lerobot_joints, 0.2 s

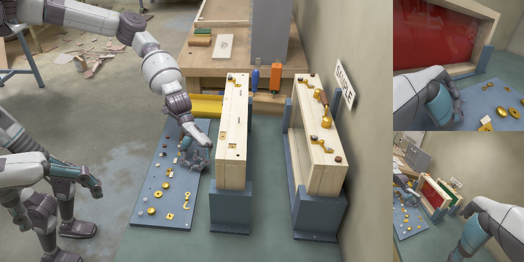R joints 74 99 -54 111 118 -34 -29, 620 -516 346, 25 15 -96, 84 46 29, 119, tips 21 -14 152, 30 130 154, 6 130 155. L joints 87 32 -94 83 65 -17 59, 772 -71 2, -16 -63 -76, -97 24 1, 0, tips 24 -43 134, 28 -69 136, 9 -54 84. Torso joints 472. Base. Camera 952 -829 783, -16 77 -62, 99 15 -6
{"right_j1.pos": 73.6, "right_j2.pos": 99.0, "right_j3.pos": -53.9, "right_j4.pos": 110.7, "right_j5.pos": 117.9, "right_j6.pos": -33.7, "right_j7.pos": -29.1, "right_grip.pos": 100, "right_thumb_x.pos": 21.3, "right_thumb_y.pos": -13.6, "right_thumb_z.pos": 151.9, "right_index_x.pos": 29.9, "right_index_y.pos": 129.6, "right_index_z.pos": 153.6, "right_middle_x.pos": 5.7, "right_middle_y.pos": 130.3, "right_middle_z.pos": 154.5, "left_j1.pos": 87.2, "left_j2.pos": 31.6, "left_j3.pos": -94.4, "left_j4.pos": 82.7, "left_j5.pos": 65.2, "left_j6.pos": -17.4, "left_j7.pos": 58.8, "left_grip.pos": 0, "left_thumb_x.pos": 23.9, "left_thumb_y.pos": -42.6, "left_thumb_z.pos": 133.6, "left_index_x.pos": 27.6, "left_index_y.pos": -68.6, "left_index_z.pos": 135.7, "left_middle_x.pos": 8.8, "left_middle_y.pos": -54.4, "left_middle_z.pos": 83.7, "t1.pos": 471.5, "forward.pos": 0.0, "left.pos": 0.0, "turn_left.pos": 0.0}

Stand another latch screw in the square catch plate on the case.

{"right_j1.pos": 73.6, "right_j2.pos": 99.0, "right_j3.pos": -53.9, "right_j4.pos": 110.7, "right_j5.pos": 117.9, "right_j6.pos": -33.6, "right_j7.pos": -29.1, "right_grip.pos": 100, "right_thumb_x.pos": 21.2, "right_thumb_y.pos": -13.5, "right_thumb_z.pos": 151.9, "right_index_x.pos": 30.0, "right_index_y.pos": 129.5, "right_index_z.pos": 153.6, "right_middle_x.pos": 5.7, "right_middle_y.pos": 130.2, "right_middle_z.pos": 154.5, "left_j1.pos": 87.4, "left_j2.pos": 31.8, "left_j3.pos": -94.1, "left_j4.pos": 83.3, "left_j5.pos": 65.0, "left_j6.pos": -17.9, "left_j7.pos": 59.2, "left_grip.pos": 0, "left_thumb_x.pos": 24.6, "left_thumb_y.pos": -46.2, "left_thumb_z.pos": 132.1, "left_index_x.pos": 28.3, "left_index_y.pos": -64.7, "left_index_z.pos": 133.9, "left_middle_x.pos": 8.8, "left_middle_y.pos": -54.3, "left_middle_z.pos": 83.7, "t1.pos": 471.5, "forward.pos": 0.1, "left.pos": 0.1, "turn_left.pos": 0.0}
